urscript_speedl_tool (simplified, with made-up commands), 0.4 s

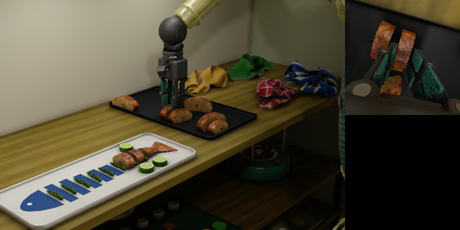R 3 609 1681, 0 100 -1, -71 1 70, 31. Base. Camera 656, 0 36 93, 100 0 0

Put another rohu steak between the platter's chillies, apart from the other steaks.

speedl(in_tool([0.000, 0.000, -0.001, 0.00, 0.00, 0.00]), a=5)
rq_move(214)
set_base([0.000, 0.000, 0.000])
